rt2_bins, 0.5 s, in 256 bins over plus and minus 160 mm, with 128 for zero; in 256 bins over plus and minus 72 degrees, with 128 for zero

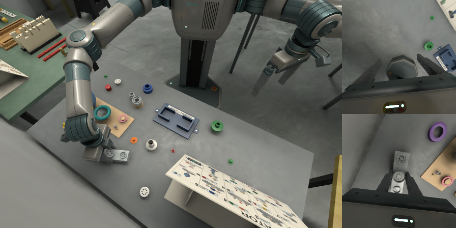R 776 -296 25, 0 0 -100, -100 -7 0, 45. L 459 302 212, 0 0 -100, 59 -81 0, 128. Base. Camera 939 13 713, -50 -11 -86, -18 98 -2

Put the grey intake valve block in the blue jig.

0 81 148 177 128 128 118 185 128 128 128 128 128 128 0 128 128 128
